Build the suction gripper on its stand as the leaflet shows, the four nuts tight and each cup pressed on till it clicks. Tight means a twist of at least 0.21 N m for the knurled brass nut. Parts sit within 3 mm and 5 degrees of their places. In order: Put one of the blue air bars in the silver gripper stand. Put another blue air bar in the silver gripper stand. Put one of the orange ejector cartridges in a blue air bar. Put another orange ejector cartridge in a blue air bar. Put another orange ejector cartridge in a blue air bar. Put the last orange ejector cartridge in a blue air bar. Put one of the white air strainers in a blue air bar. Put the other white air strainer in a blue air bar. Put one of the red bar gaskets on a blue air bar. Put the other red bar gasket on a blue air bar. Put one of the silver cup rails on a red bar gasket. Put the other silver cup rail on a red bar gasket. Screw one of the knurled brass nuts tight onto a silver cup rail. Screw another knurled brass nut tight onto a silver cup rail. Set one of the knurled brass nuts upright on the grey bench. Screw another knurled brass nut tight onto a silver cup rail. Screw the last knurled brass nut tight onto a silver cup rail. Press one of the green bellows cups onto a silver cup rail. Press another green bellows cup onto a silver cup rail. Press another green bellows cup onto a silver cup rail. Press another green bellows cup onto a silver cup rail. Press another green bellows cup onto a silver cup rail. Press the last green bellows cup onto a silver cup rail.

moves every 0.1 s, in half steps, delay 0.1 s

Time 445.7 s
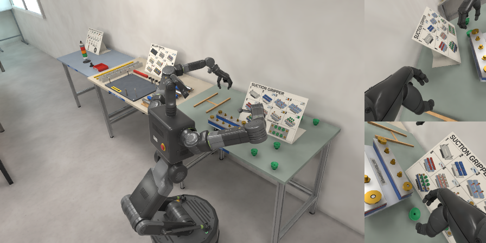C533 R593780637500600499533501594055t515512624i524581625m506582625r490541566l479539559e569715539 L555755738500600499403500524047t515484624i524423625m506423625r490459566l478460559e457714730

R496528499
R498510499
hold
hold
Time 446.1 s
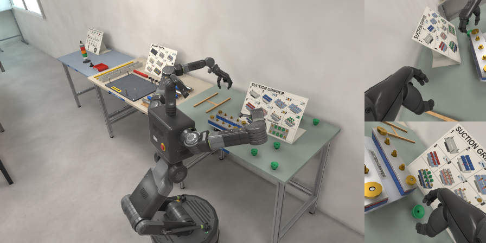C533 R593786637501600499533501594055t515512624i524581625m506582625r490541566l479539559e571718540 L555755738500600499403501524047t515484624i524423625m506423625r490459566l478460559e457713730

hold
hold
hold
R496498501
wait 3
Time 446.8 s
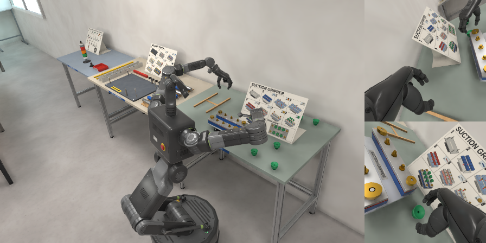C533 R593786638501600499533501594055t515512624i524581625m506582625r490541566l479539559e571718540 L555755738500600499403500524047t515484624i524423625m506423625r490459566l478460559e457713730

R497516505502500501500t500505500i500495500m500495500e503500512
R496532511502498501500e507508519
R498540509t500505500i500495500m500495500
R500534502t500504500i500495500m500495500
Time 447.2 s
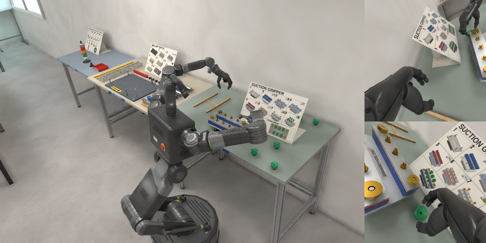C533 R592791639500600500532500595047t515516624i524577625m506578625r490541566l479539559e571718542 L555755738500600499403500524047t515484624i524423625m506423625r490459566l478460559e457714730

R500522498t500504500m500495500
R498512499i500496500m500495500
Rt500503500i500496500m500495500
Rt500503500i500496500m500495500
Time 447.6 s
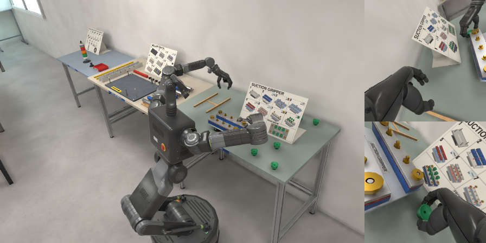C533 R593795639500600500532500595037t515520624i524573625m506572625r490541566l479539559e572721543 L555755738500600499403501524047t515484624i524423625m506423625r490459566l478460559e457714730

Rt500504500i500496500m500495500
Ri500496500m500495500
Rt500499500i500496500m501500500
Ri500496500m500501500
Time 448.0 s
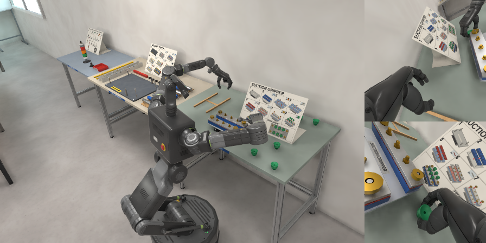C533 R593795639500600500532500595031t515522624i524567625m506568626r490541566l479539559e572721543 L555755739500600499403501524047t515484624i524423625m506423625r490459566l478460559e457714730

Ri500496500
Rt500501500i500501500m500499500
Rt500506500i499499500m500497499r500500499
Rr500500497l500500498
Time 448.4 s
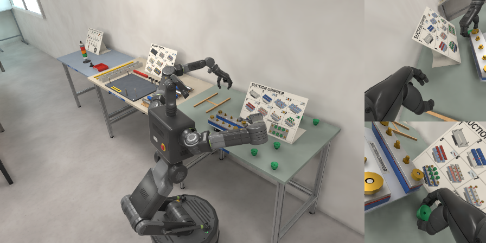C533 R593795639500600500532500595032t515520624i524566625m507568625r490541566l479539559e572721543 L555755738500600499403500524047t515484624i524423625m506423625r490459566l478460559e457714730

R498494499m500497499
R500472498t500505499i500497499m500496499r500500497l500500497
R500444498t500505499r500500497
R498416499t500506499i500496499l501501498
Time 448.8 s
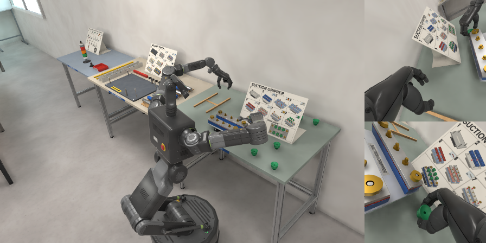C533 R593792639500600500532500595029t515523625i523565625m507567625r490541563l478540557e572720543 L555755739500600499403500524047t515484624i524423625m506423625r490459566l478460559e457714730

R496404501r500500497l501501498e488466493
R488400509t500507499m499496499l500501498e486456503
R476402522r500501498l500501498
R458426541r500501498
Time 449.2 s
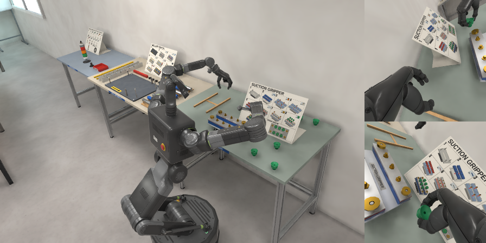C533 R591773641500600501532499595027t515523624i524565625m506566625r490541560l479541554e569713541 L555754738500600499403501524047t515484624i524423625m506423625r490459566l478460559e457713730

R444446559i500497499m500496499l500500499
R432472568t501507498l500500499e494462563
R428488571t501508498i500496499r499501499e492464570
R425498571m500496499e490468577
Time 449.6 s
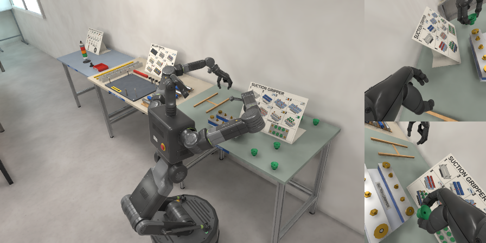C533 R580763653500600500532500595026t515524624i524564625m506566625r490542558l478541553e568705550 L555755739500600499403500524047t515484624i524423625m506423625r490459566l478460559e457713730

R426502571t500507499e488474577
R432502568r500500499l500500499e485478576
R438502560t500507499e486484569
R451508547m500496499r500501499e489492556
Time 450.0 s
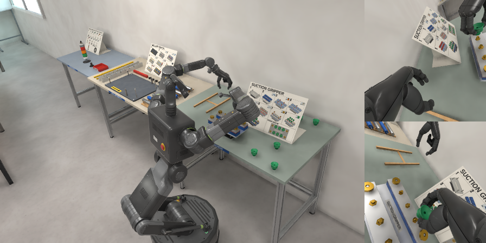C533 R565764668500600500532500595025t515524624i524564625m506565625r490542557l478541552e565699566 L555755739500600499403501524047t515484624i524423625m506423625r490459566l478460559e457714730

R466512531t501508499e491496541
R482516512i499496499r500501499
R494512501m500495498
R499510496l500501499
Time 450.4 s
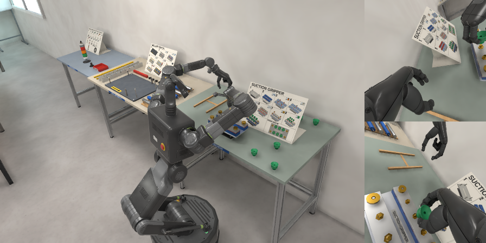C533 R559767674500600500532500595026t515523624i524564625m506566626r490543556l478541552e563698574 L555755739500600499403501524047t515484624i524423625m506423625r490459566l478460559e457713730

R499504496
R500502498
hold
hold
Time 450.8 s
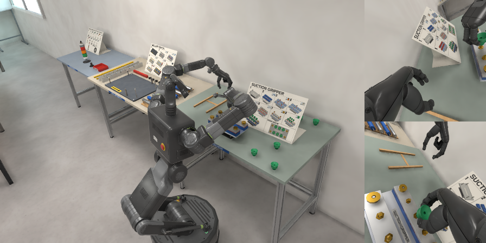C533 R559768674500600500532500595027t515523625i524564625m506566626r490543556l478542551e563698575 L555755739500600499403501524047t515484624i524423625m506423625r490459566l478460559e457713730

hold
hold
hold
R499498494
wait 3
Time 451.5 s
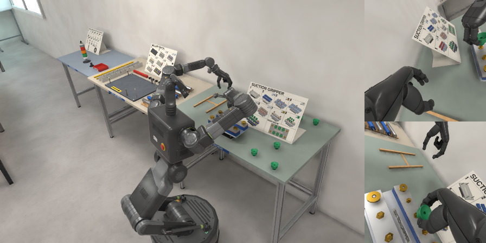C533 R559769673500600500532500595028t515522625i524564625m507566626r490543556l478542551e563699575 L555755739500600499403501524047t515484624i524423625m506423625r490459566l478460559e457713730

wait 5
R498498499501500498500
R496500499503498495500
R496502499
R499504496501500498500
R499506496
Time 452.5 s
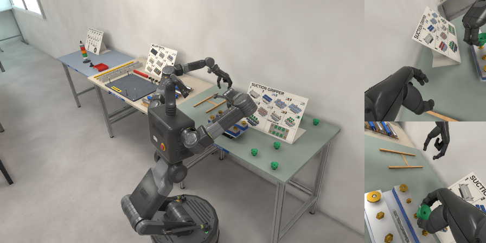C533 R559769674502600501531498595028t515522625i524564625m507566626r490543556l478542551e563698575 L555755739500600499403501524047t515484624i524423625m506423625r490459566l478460559e457713730

R499506496
R500506498
R500506498
Rt500511497i499496499
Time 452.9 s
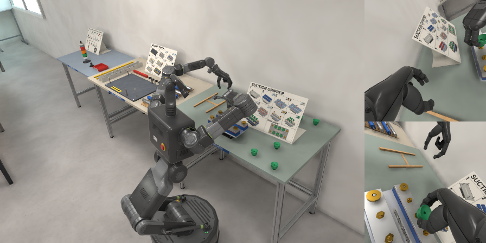C533 R559770674502600502532498595028t515522625i524564625m507566626r490543556l478542551e563699575 L555755739500600499403501524047t515484624i524423625m506423625r490459566l478460559e457713730

R499500496
hold
hold
Rt500513498i499494499m500493498l501499501
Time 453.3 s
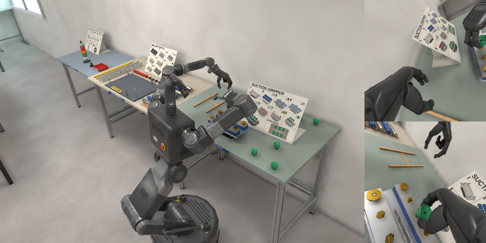C533 R559771674502600502532498595028t515523624i524565625m507566626r490543556l478542551e564699575 L555755739500600499403501524047t515484624i524423625m506423625r490459566l478460559e457713730

R500500498t501524494i498489497m499488495r500499501
R500502498t503534488i498483495m499483493
R499506496t503534487i498483494m499482492
R499508496t503535487m499482492r500501499
R500510498l500501499
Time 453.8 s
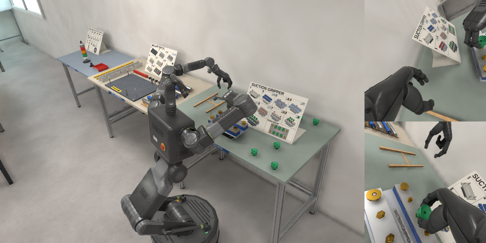C533 R559772674502600502532498595026t515524624i525564625m506566626r490542557l478541552e564699575 L555755739500600499403501524047t515484624i524423625m506423625r490459566l478460559e457713730

R500512498i496483494
R501516496
R501520496
R501524498e500504508
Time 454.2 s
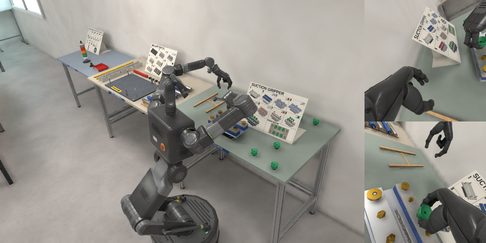C533 R558773674503600502531497595025t514524624i524564625m505566625r490543556l478542551e564700576 L555755738500600499403501524047t515484624i524423625m506423625r490459566l478460559e457713730

R501528496
R502500500500500500500
R501498498498500500500
hold
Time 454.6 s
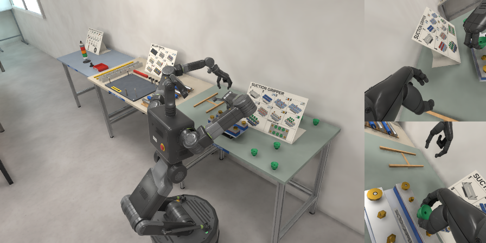C533 R558773674503600503531497595025t514524624i523564625m505566625r490543556l478542551e564699576 L555755738500600499403501524047t515484624i524423625m506423625r490459566l478460559e457714730

hold
hold
L500498498
Rt504533488i498485494m500484493
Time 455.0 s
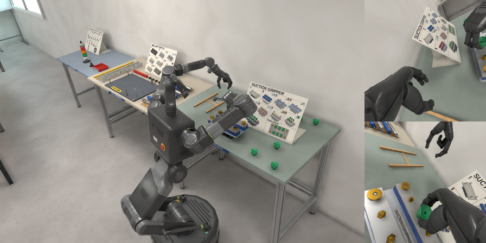C533 R558773674503600502531497595026t514524624i523563625m505565625r490543556l478542551e564699576 L555755739500600499403501524047t515484624i524423625m506423625r490459566l478460559e457714730

R503500497t502517496i499492498m501492497
R503496497t500499500i499500500m501500500
R501494498i500501500m500501500
R501492496t500499500i500502500m499502500 L499498496
R501490496t500499500i500502500m499502500
